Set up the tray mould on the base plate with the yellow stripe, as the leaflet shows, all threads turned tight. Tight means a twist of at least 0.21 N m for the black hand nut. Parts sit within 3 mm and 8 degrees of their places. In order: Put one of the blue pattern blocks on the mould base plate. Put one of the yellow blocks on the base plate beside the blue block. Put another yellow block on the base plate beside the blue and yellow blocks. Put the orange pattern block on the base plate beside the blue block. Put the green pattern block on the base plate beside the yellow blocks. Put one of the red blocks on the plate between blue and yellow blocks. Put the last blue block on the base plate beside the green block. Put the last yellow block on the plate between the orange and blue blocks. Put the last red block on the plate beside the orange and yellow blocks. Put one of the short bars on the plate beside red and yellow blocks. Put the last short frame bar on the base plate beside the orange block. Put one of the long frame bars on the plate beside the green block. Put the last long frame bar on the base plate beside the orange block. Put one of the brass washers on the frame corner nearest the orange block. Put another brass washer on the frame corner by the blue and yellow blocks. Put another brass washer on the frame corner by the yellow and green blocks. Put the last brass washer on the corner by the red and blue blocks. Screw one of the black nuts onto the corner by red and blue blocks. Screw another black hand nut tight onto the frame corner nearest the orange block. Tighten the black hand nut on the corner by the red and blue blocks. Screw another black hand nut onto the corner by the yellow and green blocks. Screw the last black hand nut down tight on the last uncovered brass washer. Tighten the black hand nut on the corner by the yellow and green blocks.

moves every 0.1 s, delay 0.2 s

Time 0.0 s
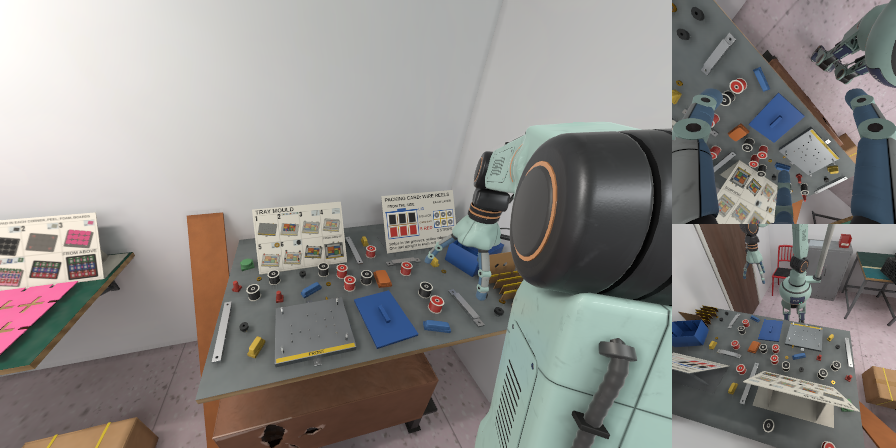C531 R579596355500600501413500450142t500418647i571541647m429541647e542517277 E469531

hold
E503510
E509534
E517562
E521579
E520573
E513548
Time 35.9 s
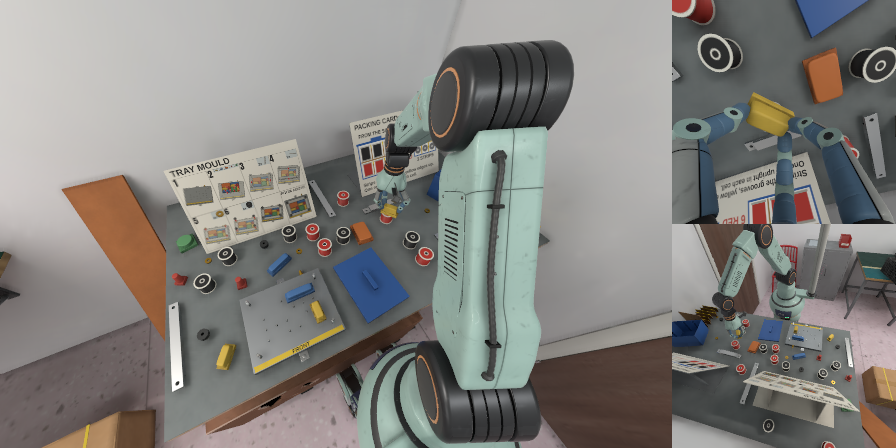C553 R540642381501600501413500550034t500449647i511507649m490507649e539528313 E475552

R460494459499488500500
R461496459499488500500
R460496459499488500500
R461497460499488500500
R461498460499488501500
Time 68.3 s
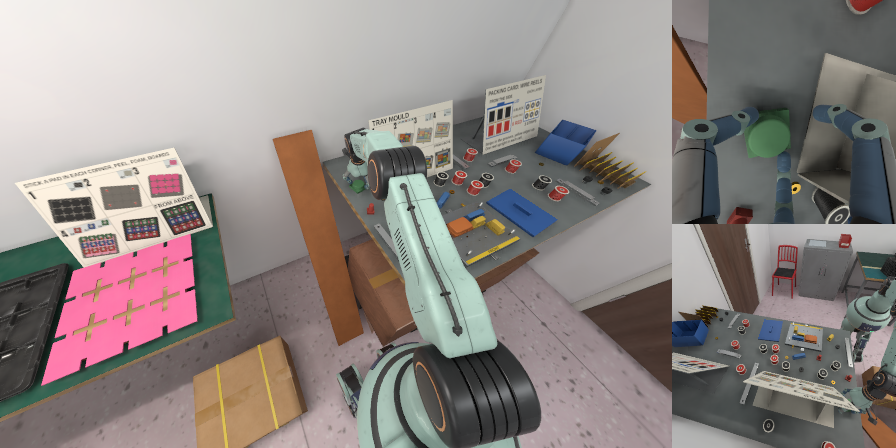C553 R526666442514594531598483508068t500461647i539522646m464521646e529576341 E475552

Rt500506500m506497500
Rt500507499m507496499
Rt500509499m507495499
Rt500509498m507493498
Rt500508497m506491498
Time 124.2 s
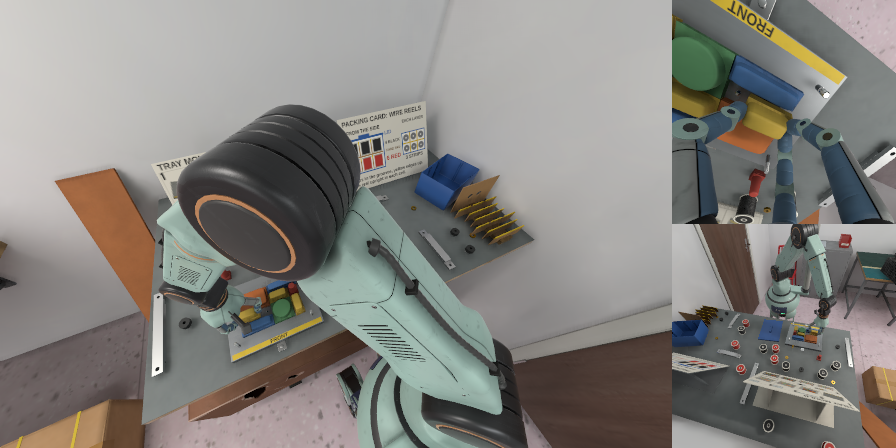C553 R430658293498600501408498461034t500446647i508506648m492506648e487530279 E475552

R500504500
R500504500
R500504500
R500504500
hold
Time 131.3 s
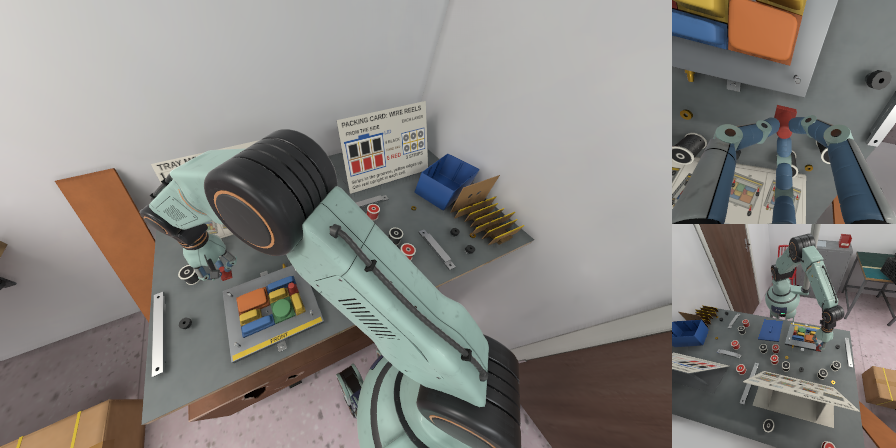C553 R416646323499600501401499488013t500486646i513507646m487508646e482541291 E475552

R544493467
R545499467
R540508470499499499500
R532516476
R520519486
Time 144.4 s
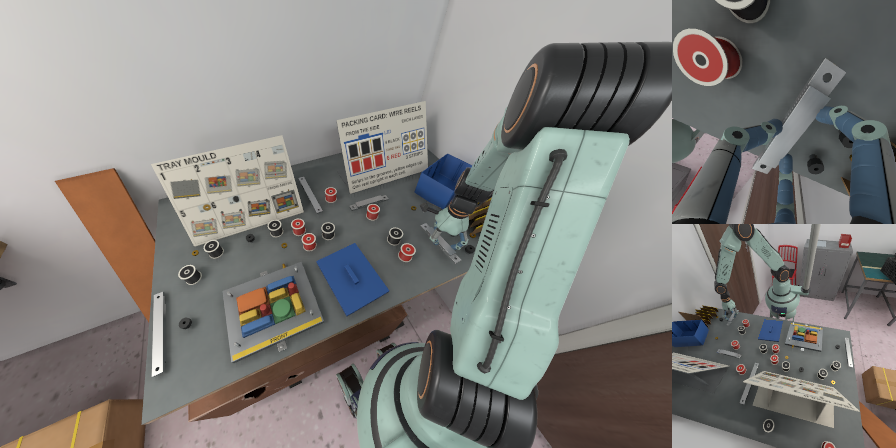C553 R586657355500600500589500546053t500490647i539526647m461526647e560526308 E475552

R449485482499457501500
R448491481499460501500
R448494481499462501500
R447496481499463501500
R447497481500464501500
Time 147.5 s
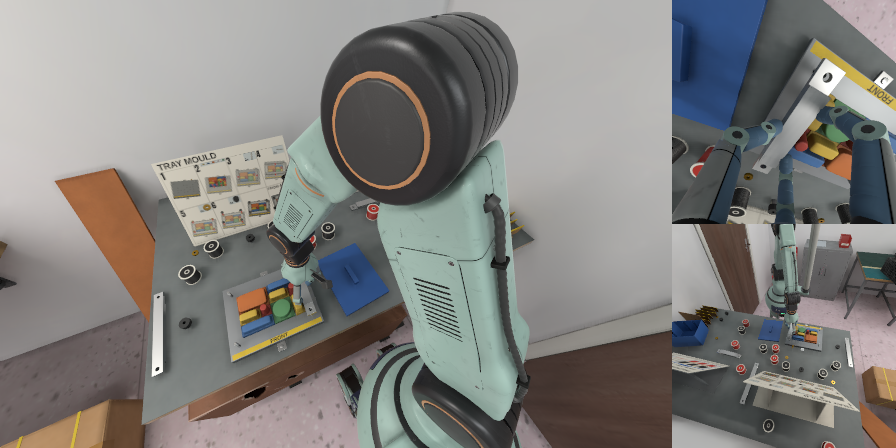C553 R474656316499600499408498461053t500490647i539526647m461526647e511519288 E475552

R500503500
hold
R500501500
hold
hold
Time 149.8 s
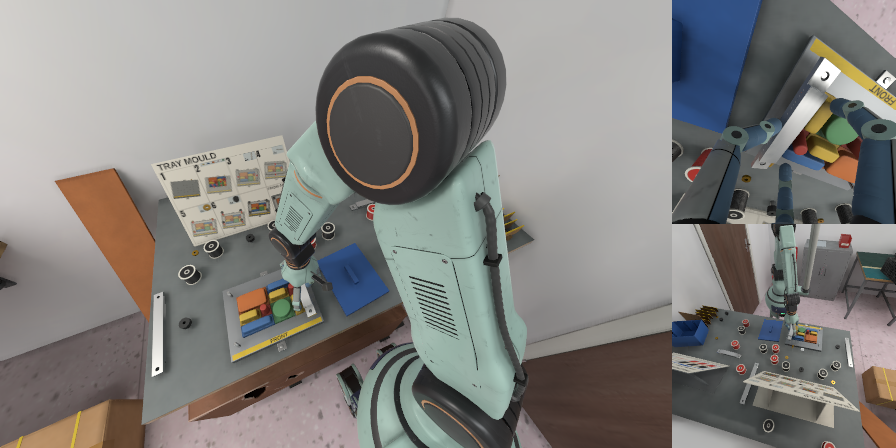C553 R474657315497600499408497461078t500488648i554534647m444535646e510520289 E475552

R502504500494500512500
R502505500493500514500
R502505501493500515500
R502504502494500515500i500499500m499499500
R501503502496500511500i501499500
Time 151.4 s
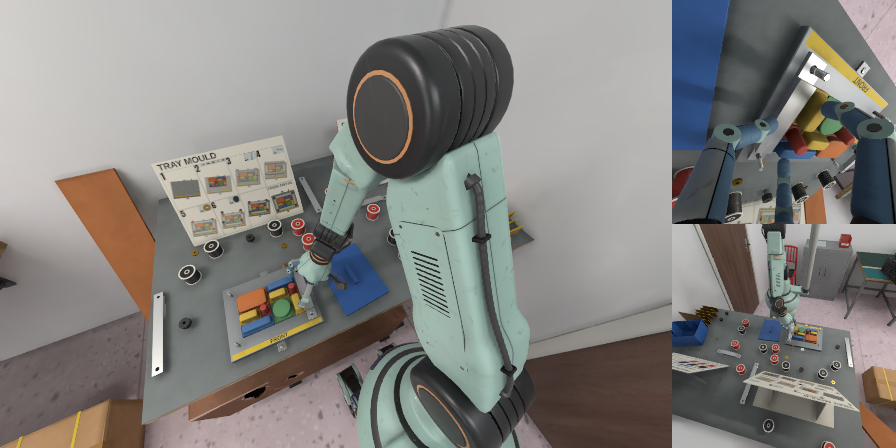C553 R474660316465592485415462464067t500483646i546527647m452527647e516522298 E475552

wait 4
R500490500
R499480504
R498482522
R497489543
R502493555
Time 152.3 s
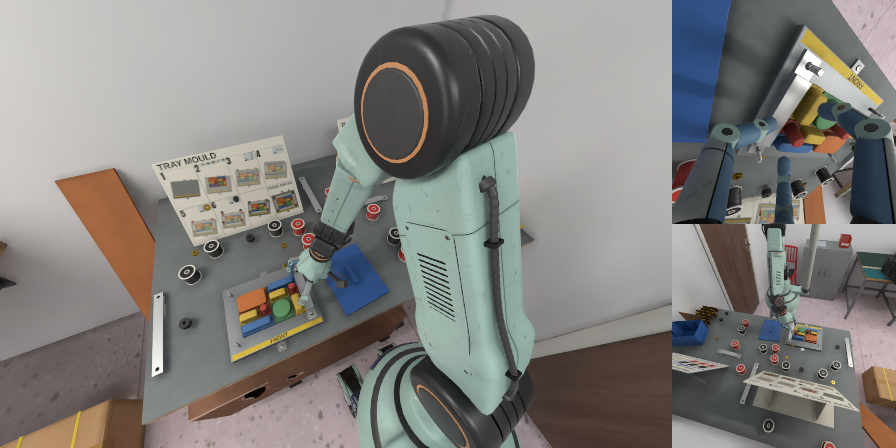C553 R474656316465592485415462464065t500483646i544526647m454526647e518520295 E475552

R509492559499502499500
R514493555495515496500
R516494550491530493500
R516494545489540491500
R516495541488544489500
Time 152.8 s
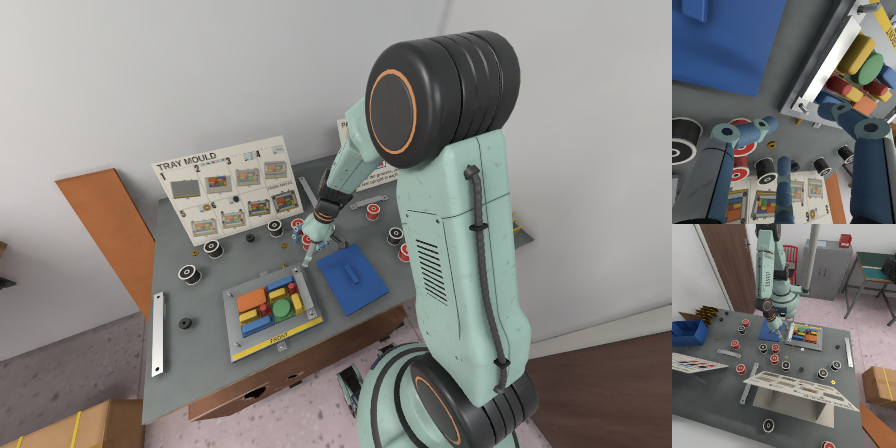C553 R477651344466593484411463473065t500483646i544525647m454526647e521525304 E475552

R517496539487545489500
R516496536488545490500
R517497535489546490500
R518497534489547490500
R519498532490547491500
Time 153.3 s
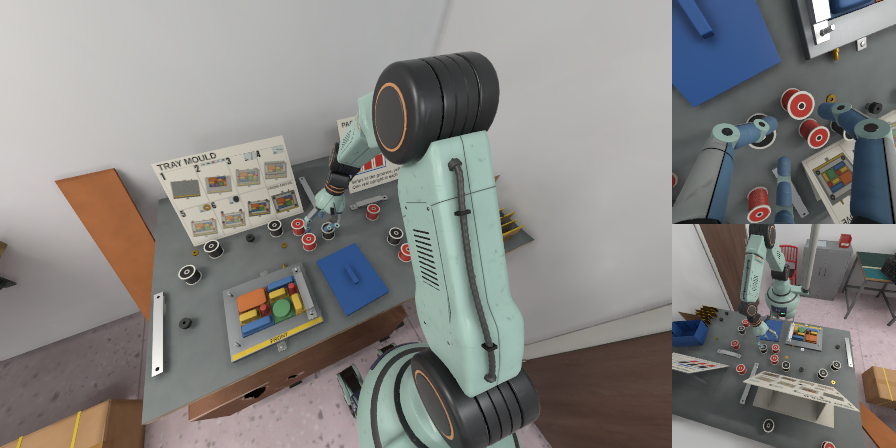C553 R487648366472595487418483554065t500482646i544525647m454527647e524530312 E475552

R519499531491547491500
R519499530491547491500
R519500528492547491500
R519500527493547492500
R520500527493548492500
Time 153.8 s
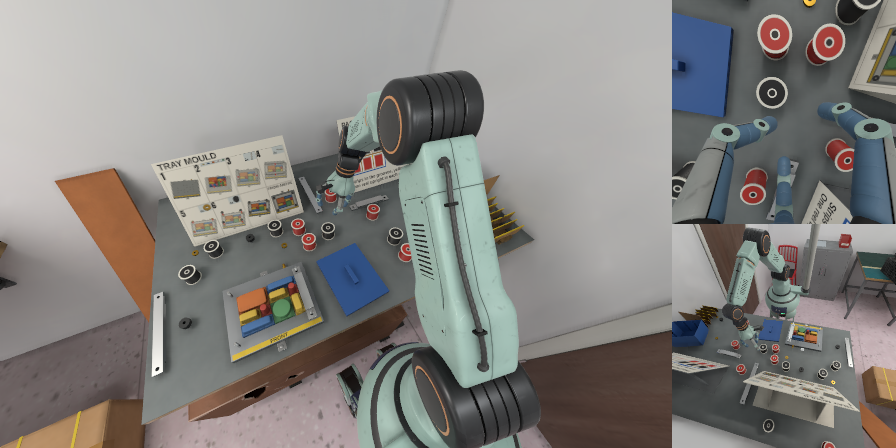C553 R498647384478597490491508599065t500482646i544525647m454527647e527537320 E475552

R521501526494548492500
R521502525495548492500
R520503523495548493500
R520504522496548493500
R521505520497548494500
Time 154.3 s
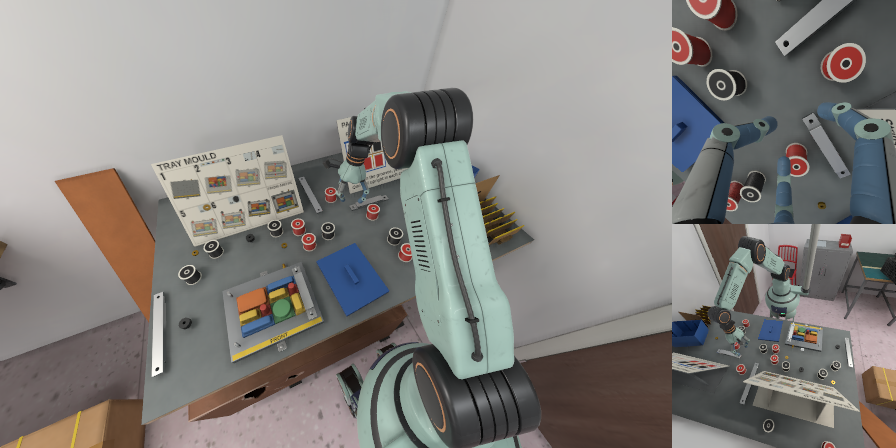C553 R510647398485599494573515567065t500482646i544525647m454527647e530544327 E475552

R521505519498549494500
R521507517498548494500
R520508516498548494500
R520510514499549495500
R519512512500549495500
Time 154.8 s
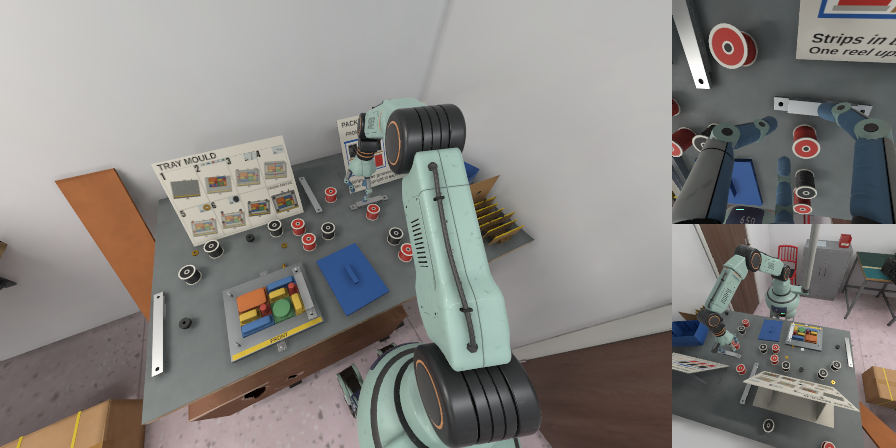C553 R521650409492600497598507482065t500482646i544525647m454527647e533552332 E475552

R517513509501545495500
R514515505501539496500
R510515503501528497500
R507515501501516499500
R503509500500507499500
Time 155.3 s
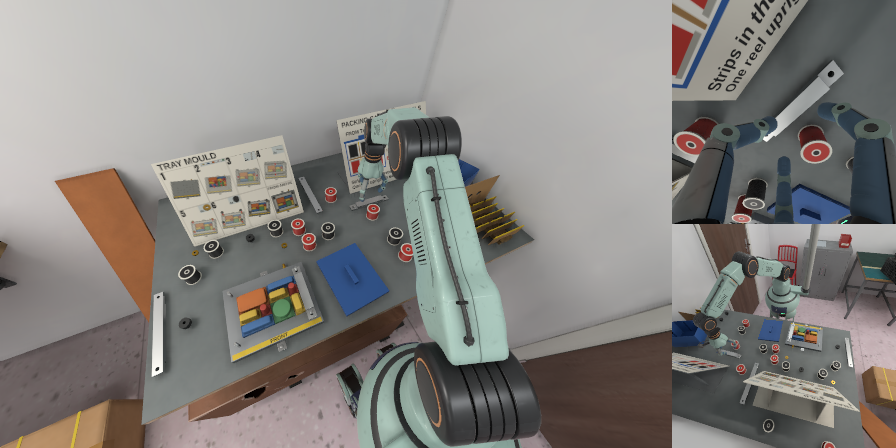C553 R531657415499600500550500414065t500482646i544525647m454527647e536558336 E475552

R501503500
R500500500500500500500
R500500500
Rt500495500i511506500m489506500
Ri512507500
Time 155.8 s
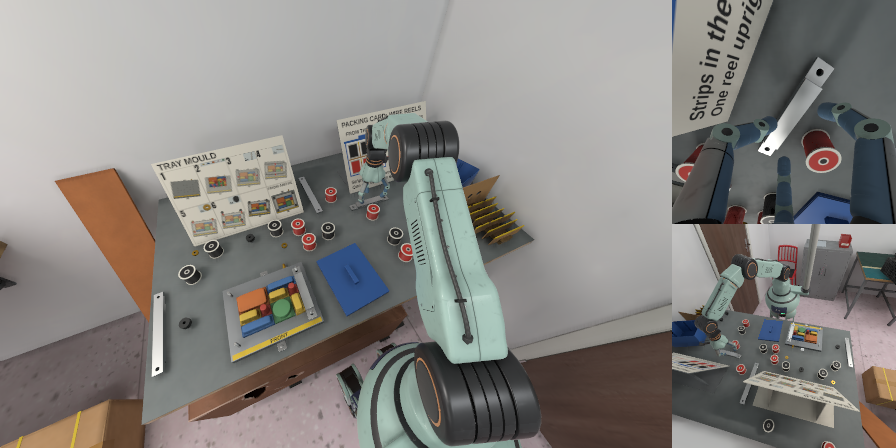C553 R533661415500600500537500407065t500482646i544525647m454527647e537560337 E475552

hold
hold
hold
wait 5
R501505500
R502511500
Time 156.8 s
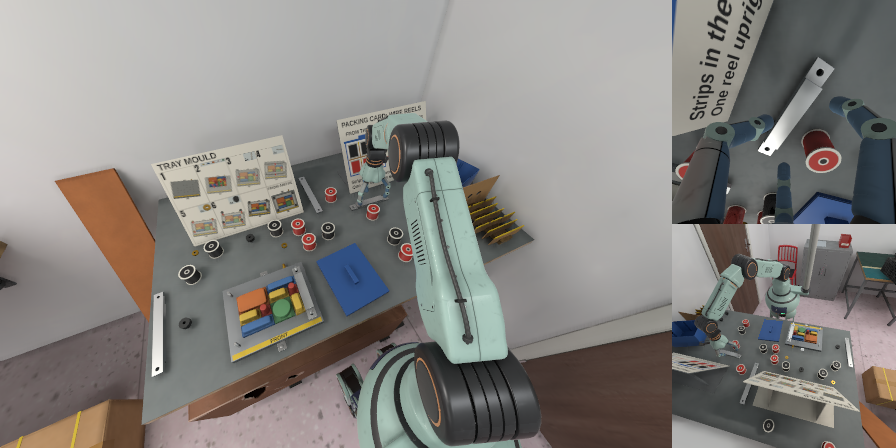C553 R533661415500600500537500407085t500478646i556532647m444532647e536560337 E475552

R501515500
R500516500
R500513500
R500510500
hold
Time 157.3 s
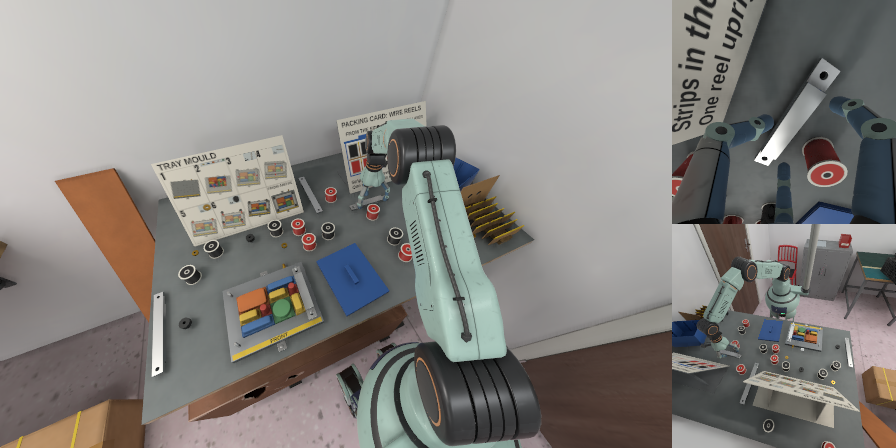C553 R534667415500600500537500407085t500478646i556532647m444532647e537564338 E475552

R500501500
hold
hold
hold
Rt500513499i488493500m512493500
hold
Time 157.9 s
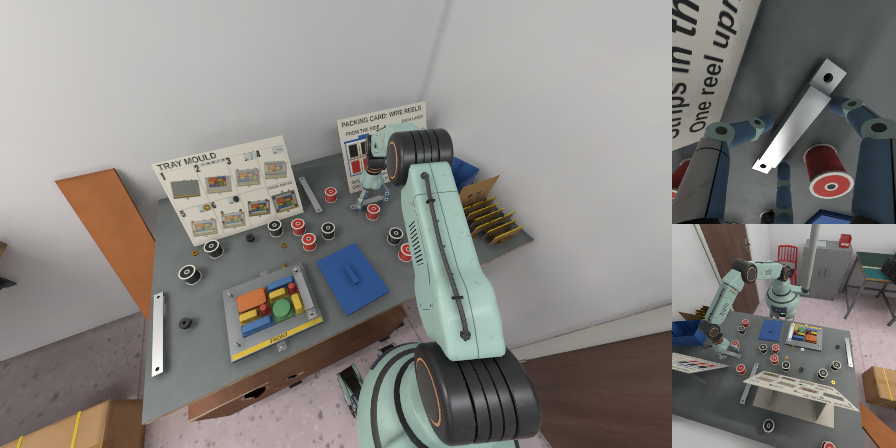C553 R534669415500600500537500407085t500478646i556532647m444532647e537565339 E475552

Rt500514498i489494500m511494500
Rt500512497i492495499m506496499
Rt500516495i490493499m508494499
Rt500517493i490490498m510491498
Rt500519491i490486498m511488498
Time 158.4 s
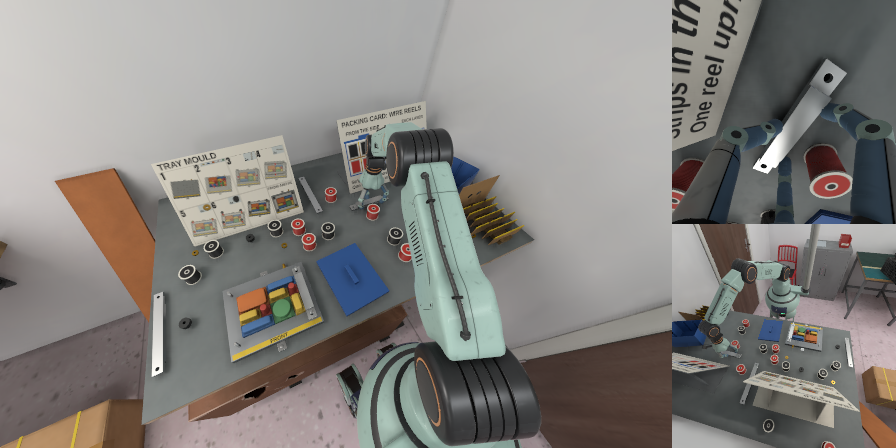C553 R534669415500600500537500407060t500490647i544528647m455528647e537565339 E475552

Rt500522487i490483498m511484498
Rt500524484i491480498m510482498
Rt500526481m508480498
hold
hold
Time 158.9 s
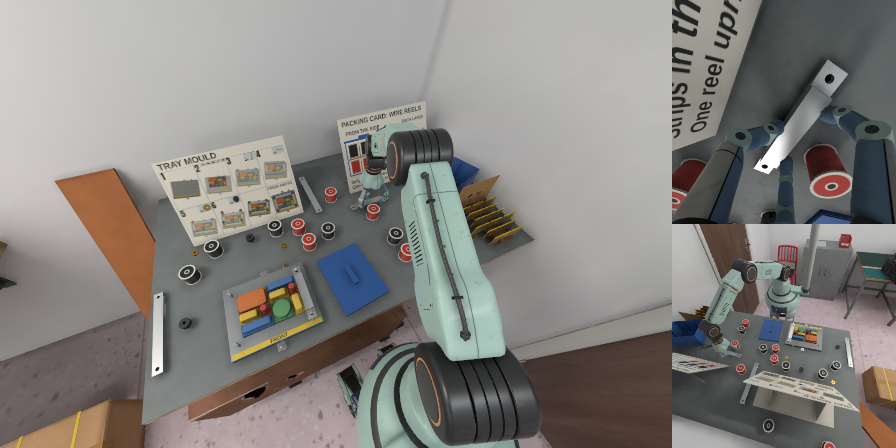C553 R534669415500600500537500407057t500492647i542528646m458528646e537565339 E475552

R500488500
R499475500
R497466497500498500500
R492464491500495500500
R481468478500489500500
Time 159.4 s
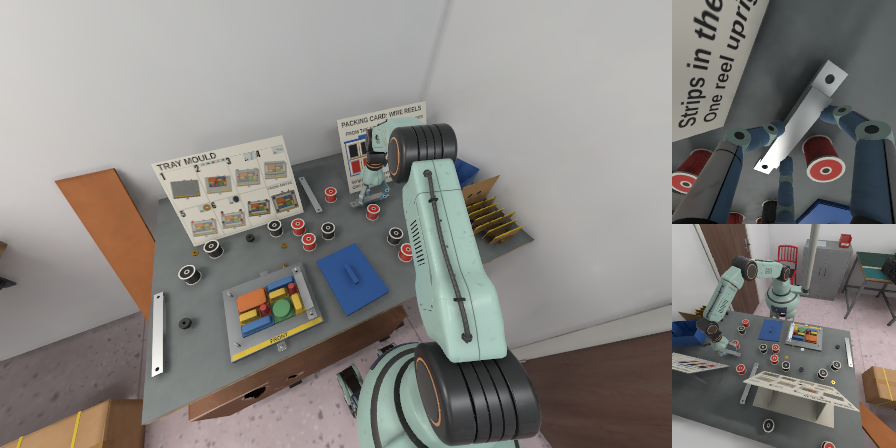C553 R533663415500600500537500407057t500493646i542528646m458528646e537562338 E475552

R470472467500483500500
R465479461499482500500
R462484458499482500500
R463488458499484500500
R462490457499485500500
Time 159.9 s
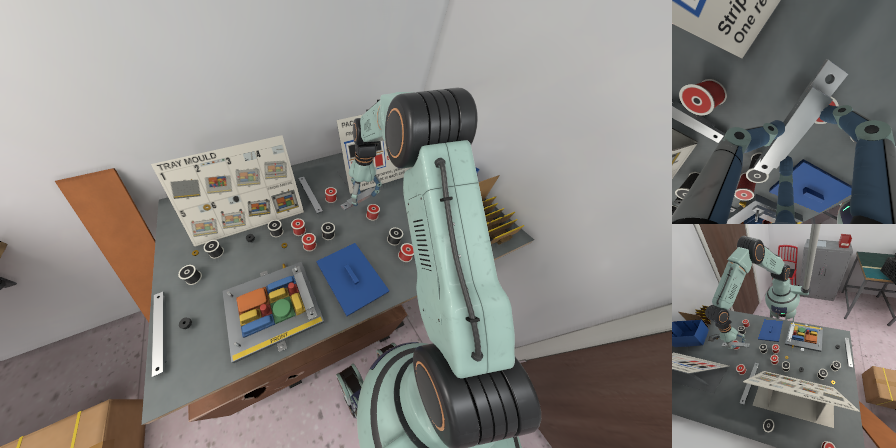C553 R520648400500600501559501420057t500493646i542528646m458528646e531544326 E475552

R462492457499486500500
R462494458499486500500
R462495458499486500500
R462495458499487500500
R461496457499486500500
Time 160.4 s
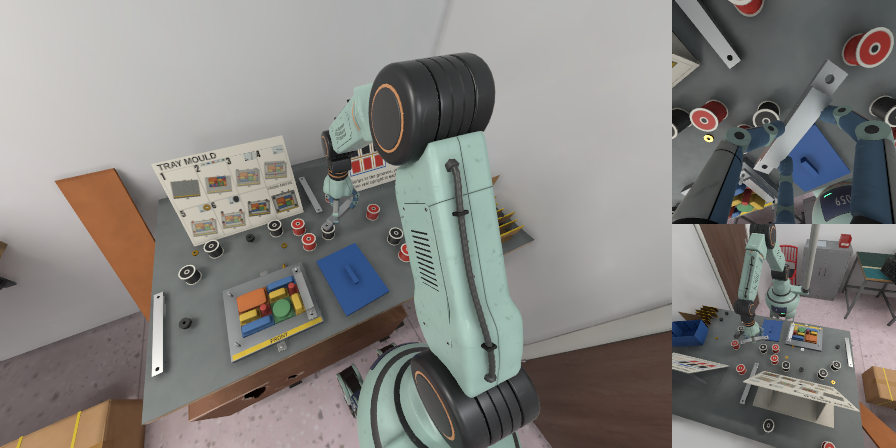C553 R498644377501600501580500440057t500493646i542528646m458528646e522530312 E475552

R461497457499486500500
R462498458499487501500
R461499456499487501500
R461500456499487500500
R462500457499487500500
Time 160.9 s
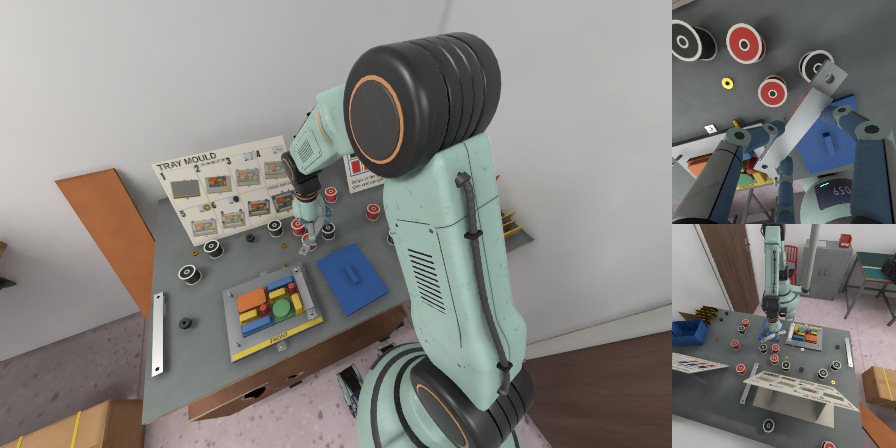C553 R477642354500600500592500462057t500493646i542528646m458528646e515524300 E475552

R462501458499486501500
R461502457500486501500
R462503458500486500500
R462504458499486500500
R461505457499486501500
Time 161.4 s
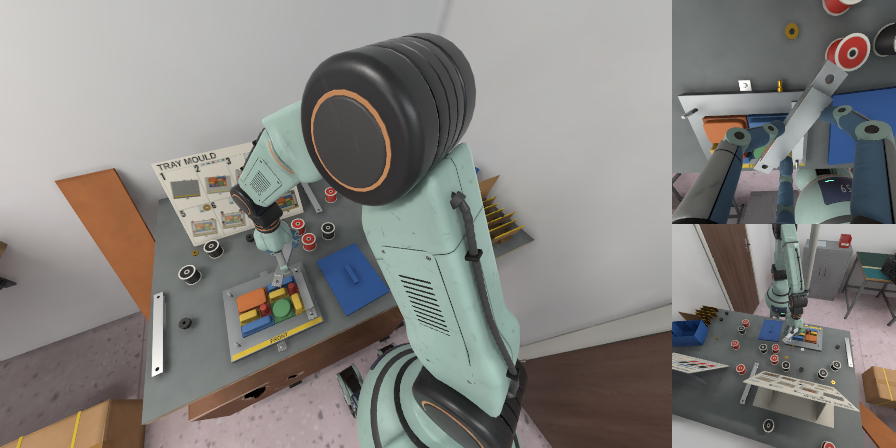C553 R455643330501600501599500487057t500493646i542528646m458528646e507522291 E475552

R462506459499486501500
R463508459499484500500
R462510458499483500500
R466512462499483501500
R472514469499484501500
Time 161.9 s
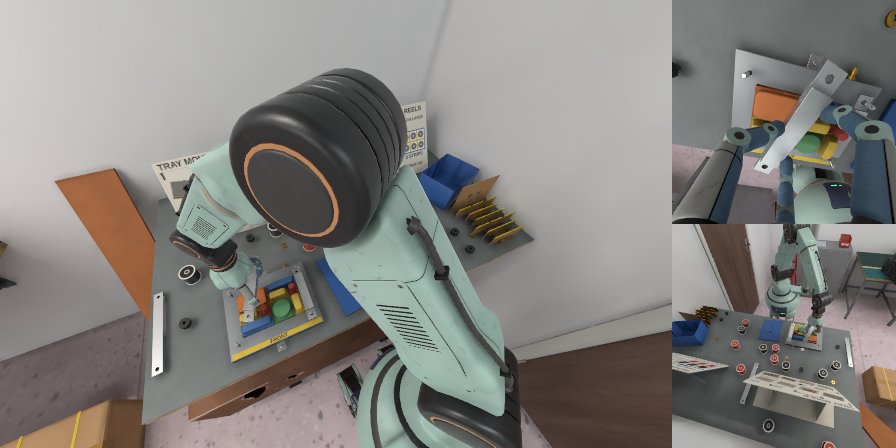C553 R434647307501600500599499516057t500493646i542528646m458528646e495525284 E475552

R481515479500487501500
R489514488500491501500
R495508495499495500500
R499502499
hold
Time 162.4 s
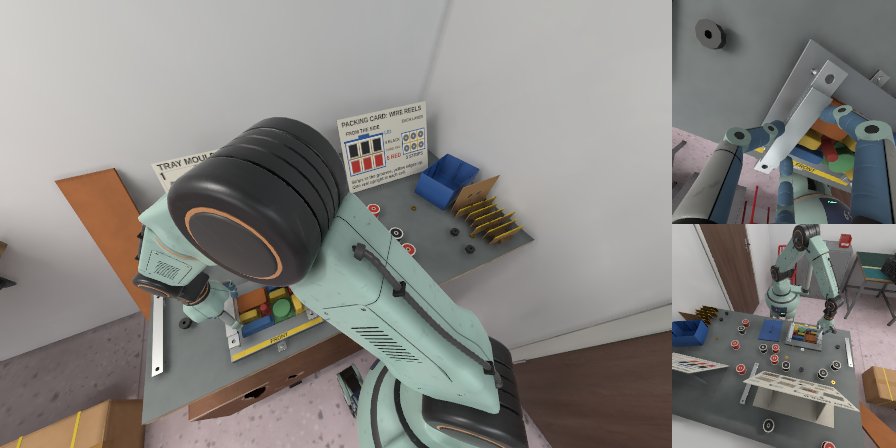C553 R423654294500600500592499539057t500493646i542528646m458528646e485532279 E475552

hold
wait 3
R500500500501500500500
R499502500
R498504499501501499500
R498504499
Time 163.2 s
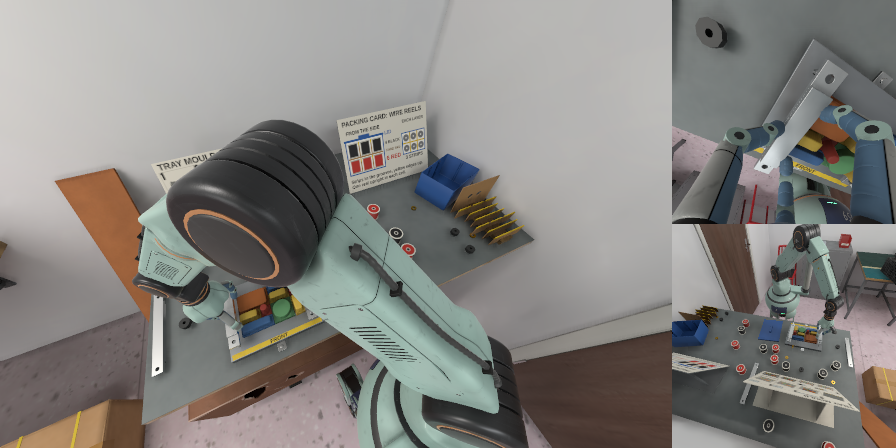C553 R422654294501600500592499539057t500493646i542528646m458528646e484533279 E475552

R499504500
R500503500
R500502500
R500503500
R500504500
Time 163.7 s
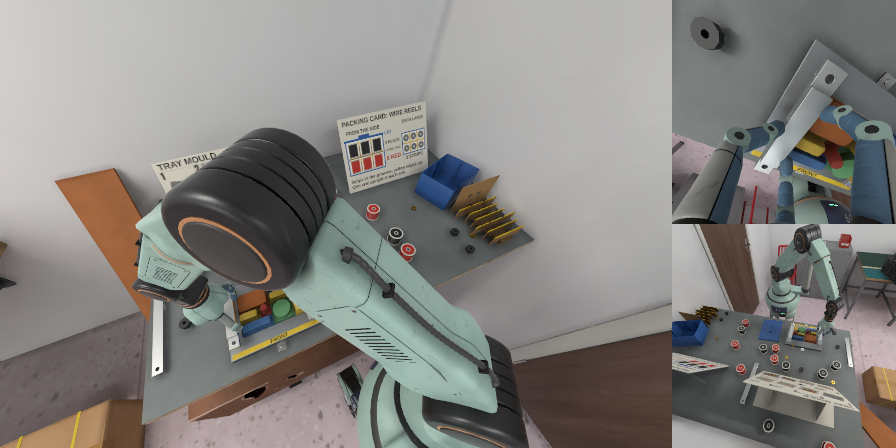C553 R422657294501600501592498538057t500493646i542528646m458528646e482534279 E475552

R500504500
R500503500
hold
hold
hold
